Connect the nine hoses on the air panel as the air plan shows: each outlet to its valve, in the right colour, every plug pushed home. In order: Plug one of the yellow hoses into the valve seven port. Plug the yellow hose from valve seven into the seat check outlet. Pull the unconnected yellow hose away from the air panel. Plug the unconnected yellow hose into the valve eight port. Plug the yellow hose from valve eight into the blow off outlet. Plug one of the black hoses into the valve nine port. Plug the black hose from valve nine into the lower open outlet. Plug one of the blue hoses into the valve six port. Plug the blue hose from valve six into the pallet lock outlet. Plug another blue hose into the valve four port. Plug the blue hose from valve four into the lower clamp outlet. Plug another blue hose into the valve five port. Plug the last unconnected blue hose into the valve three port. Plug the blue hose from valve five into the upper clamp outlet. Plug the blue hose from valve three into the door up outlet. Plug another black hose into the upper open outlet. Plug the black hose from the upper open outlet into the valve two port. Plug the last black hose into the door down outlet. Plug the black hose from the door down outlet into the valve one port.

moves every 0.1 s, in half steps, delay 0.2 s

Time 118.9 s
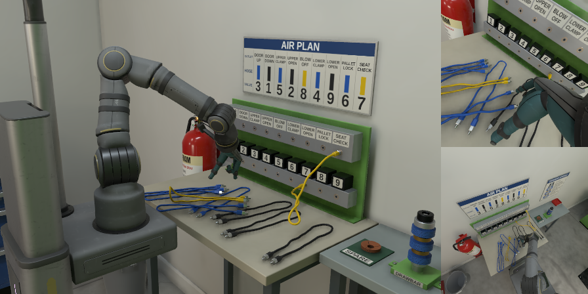C517 R502614550465593506574524563060t513489603i513589604m505536562e430531536

hold
hold
hold
hold
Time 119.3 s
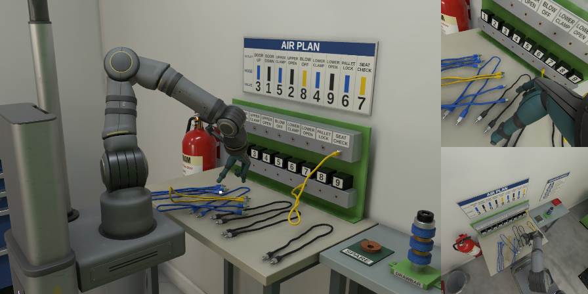C517 R506614545465593506574524563060t513489603i513589604m505536562e434531530

hold
hold
R497496499502484499500t500506501i500495501
R495494498502466499500t500510499i500490499
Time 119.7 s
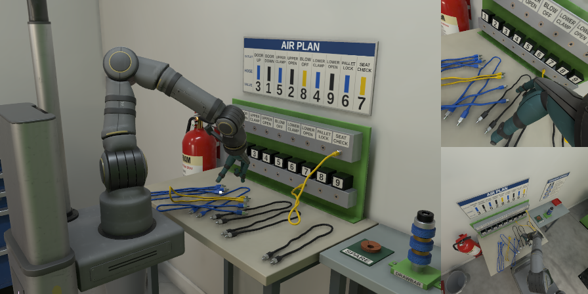C517 R506614545465593506574524563060t513489603i513589604m505536562e434531530

R494494500504442498500t500512494i500489494
R495494504506426498500t500509494i500488488
R497494508510416498500i500489488
R498494510512412497500t496499492i500490493
